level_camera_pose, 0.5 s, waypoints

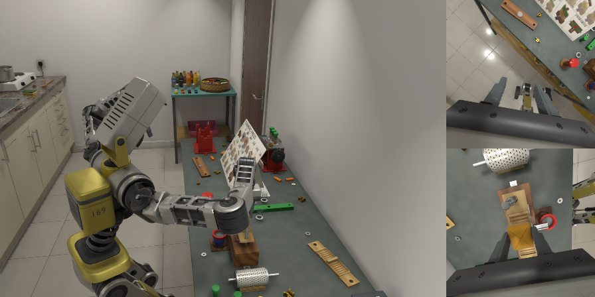R 90 745 982, 0 100 0, -99 0 -15, 44. L -345 578 1374, 23 96 19, 63 0 -77, 57. Base. Camera 911, 1 43 90, 100 -2 0
R523686496500600500401500485044 L414645593523596519563500423057 B500500500

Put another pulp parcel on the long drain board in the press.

R522689495500600500401500485042
